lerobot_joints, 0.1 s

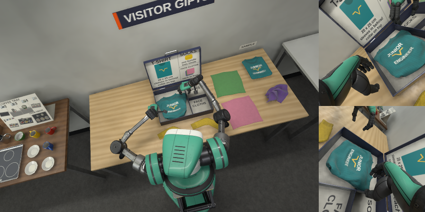R joints 82 29 -38 69 80 -90 -47, 645 -152 932, 6 -1 -100, 27 96 0, 46, tips 15 16 124, 21 77 125, 4 77 125, -12 78 121, -28 80 109. L joints 95 51 -68 120 -119 86 -123, 529 117 945, 1 0 -100, -99 15 -1, 50, tips 15 -14 124, 21 -79 126, 4 -79 125, -12 -80 122, -28 -81 109. Torso joints 159. Base. Camera -155 25 2270, 48 4 -87, -21 -97 -16
{"right_j1.pos": 82.1, "right_j2.pos": 28.5, "right_j3.pos": -38.3, "right_j4.pos": 68.8, "right_j5.pos": 80.1, "right_j6.pos": -90.1, "right_j7.pos": -46.8, "right_grip.pos": 47, "right_thumb_x.pos": 15.0, "right_thumb_y.pos": 16.4, "right_thumb_z.pos": 124.0, "right_index_x.pos": 21.0, "right_index_y.pos": 76.9, "right_index_z.pos": 125.3, "right_middle_x.pos": 4.0, "right_middle_y.pos": 77.0, "right_middle_z.pos": 125.1, "right_ring_x.pos": -12.2, "right_ring_y.pos": 78.0, "right_ring_z.pos": 121.4, "right_little_x.pos": -27.7, "right_little_y.pos": 79.6, "right_little_z.pos": 108.9, "left_j1.pos": 95.3, "left_j2.pos": 50.6, "left_j3.pos": -68.0, "left_j4.pos": 119.7, "left_j5.pos": -118.8, "left_j6.pos": 85.9, "left_j7.pos": -123.3, "left_grip.pos": 52, "left_thumb_x.pos": 14.9, "left_thumb_y.pos": -14.3, "left_thumb_z.pos": 124.2, "left_index_x.pos": 20.9, "left_index_y.pos": -79.1, "left_index_z.pos": 125.5, "left_middle_x.pos": 3.7, "left_middle_y.pos": -79.4, "left_middle_z.pos": 125.1, "left_ring_x.pos": -12.2, "left_ring_y.pos": -79.7, "left_ring_z.pos": 121.9, "left_little_x.pos": -28.0, "left_little_y.pos": -81.3, "left_little_z.pos": 109.4, "t1.pos": 158.9, "forward.pos": 0.0, "left.pos": 0.0, "turn_left.pos": 0.0}

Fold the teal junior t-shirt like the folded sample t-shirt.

{"right_j1.pos": 83.6, "right_j2.pos": 25.8, "right_j3.pos": -39.1, "right_j4.pos": 63.2, "right_j5.pos": 80.7, "right_j6.pos": -90.5, "right_j7.pos": -54.7, "right_grip.pos": 48, "right_thumb_x.pos": 15.2, "right_thumb_y.pos": 16.5, "right_thumb_z.pos": 123.9, "right_index_x.pos": 21.0, "right_index_y.pos": 76.8, "right_index_z.pos": 125.3, "right_middle_x.pos": 4.0, "right_middle_y.pos": 77.2, "right_middle_z.pos": 125.1, "right_ring_x.pos": -12.2, "right_ring_y.pos": 77.8, "right_ring_z.pos": 121.4, "right_little_x.pos": -27.6, "right_little_y.pos": 79.4, "right_little_z.pos": 108.9, "left_j1.pos": 95.3, "left_j2.pos": 50.6, "left_j3.pos": -68.0, "left_j4.pos": 119.7, "left_j5.pos": -118.8, "left_j6.pos": 85.9, "left_j7.pos": -123.3, "left_grip.pos": 52, "left_thumb_x.pos": 15.0, "left_thumb_y.pos": -14.1, "left_thumb_z.pos": 124.2, "left_index_x.pos": 20.9, "left_index_y.pos": -79.2, "left_index_z.pos": 125.5, "left_middle_x.pos": 3.8, "left_middle_y.pos": -79.8, "left_middle_z.pos": 125.1, "left_ring_x.pos": -12.1, "left_ring_y.pos": -79.8, "left_ring_z.pos": 121.9, "left_little_x.pos": -27.9, "left_little_y.pos": -81.0, "left_little_z.pos": 109.3, "t1.pos": 158.9, "forward.pos": 0.0, "left.pos": -0.1, "turn_left.pos": 0.0}
